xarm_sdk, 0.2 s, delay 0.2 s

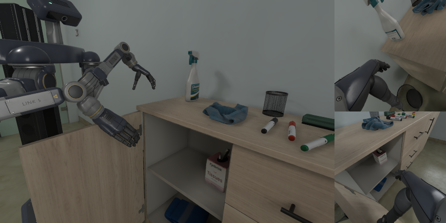R 375 -180 307, 0 61 -79, 93 -28 -22, 96, tips 15 -24 116, 21 117 117, 4 118 118, -12 119 114, -28 115 93. L 389 201 430, 0 0 -100, -94 -34 0, 96, tips 15 12 123, 21 -106 124, 4 -106 125, -13 -107 122, -28 -104 102. Camera 594 -803 590, -6 96 -29, 100 7 2
right.set_servo_cartesian([375.2, -179.9, 306.5, -164.7, -34.6, 64.3])
right.set_gripper_position(850)
right.move_thumb(15.2, -23.7, 115.9)
right.move_index(20.8, 117.3, 116.8)
right.move_middle(4.1, 117.9, 117.9)
right.move_ring(-12.0, 119.3, 114.3)
right.move_little(-27.8, 115.0, 93.4)
left.set_servo_cartesian([389.5, 200.9, 429.6, 180.0, 0.0, -70.0])
left.set_gripper_position(850)
left.move_thumb(15.1, 12.0, 123.1)
left.move_index(21.1, -105.7, 124.2)
left.move_middle(4.0, -106.2, 125.3)
left.move_ring(-12.5, -106.9, 121.5)
left.move_little(-28.1, -104.4, 102.2)

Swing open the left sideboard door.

right.set_servo_cartesian([366.7, -167.0, 304.6, -162.7, -35.4, 65.1])
right.move_thumb(15.3, -24.1, 115.8)
right.move_middle(4.0, 117.3, 118.5)
right.move_ring(-12.1, 119.3, 114.4)
right.move_little(-27.7, 115.0, 93.3)
left.set_servo_cartesian([389.5, 201.0, 429.5, 180.0, 0.0, -70.0])
